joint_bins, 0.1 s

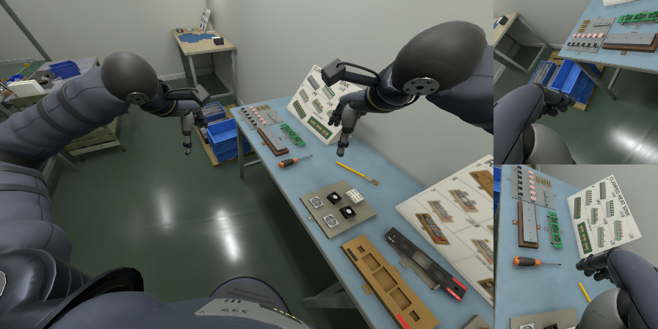R joints 100 45 -74 121 -108 97 -108, 489 -142 1164, 0 0 -100, 100 0 0, 96, tips 15 -12 123, 21 106 124, 4 106 125, -13 107 122, -28 104 102. L joints 80 61 -56 131 68 -97 62, 459 228 1125, 0 0 -100, -100 0 0, 96, tips 15 12 123, 21 -106 124, 4 -106 125, -13 -107 122, -28 -104 102. Torso joints 718. Base. Camera 127 16 1427, 64 13 -76, 19 -98 0

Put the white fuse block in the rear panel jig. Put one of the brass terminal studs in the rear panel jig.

128 128 128 128 128 128 128 255 128 128 128 128 128 128 128 128 128 128 128 128 128 128 128 128 128 128 128 128 128 128 255 128 128 128 128 128 128 128 128 128 128 128 128 128 128 128 128 127 128 116
